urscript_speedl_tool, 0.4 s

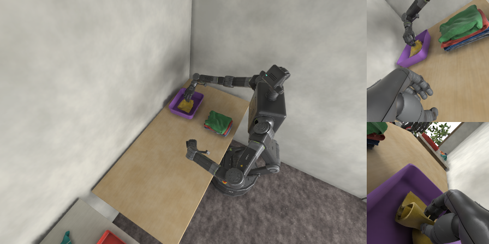R 53 1319 1252, -23 95 -21, -40 -29 -87, 6, tips 16 40 124, 21 61 126, 4 60 126, -12 54 122, -27 55 109. L 77 1260 701, 0 99 17, -3 17 -98, 24, tips 15 -27 125, 21 -66 125, 4 -67 125, -13 -67 121, -27 -69 109. Base. Camera 1383, 0 80 60, 100 0 0

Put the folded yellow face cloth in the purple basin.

speedl(in_tool([0.006, -0.033, 0.032, 0.08, 0.01, 0.00]), a=5) # right
rq_move(255) # right
set_thumb([0.000, 0.000, 0.000]) # right
set_index([0.000, 0.000, 0.000]) # right
set_middle([0.000, 0.000, 0.000]) # right
set_ring([0.000, 0.000, 0.000]) # right
set_little([0.000, 0.000, 0.000]) # right
speedl(in_tool([0.000, 0.000, 0.000, 0.00, 0.00, 0.00]), a=5) # left
rq_move(190) # left
set_thumb([0.000, 0.000, 0.000]) # left
set_index([0.000, 0.000, 0.000]) # left
set_middle([0.000, 0.000, 0.000]) # left
set_ring([0.000, 0.000, 0.000]) # left
set_little([0.000, 0.000, 0.000]) # left
set_base([0.000, 0.000, 0.000])
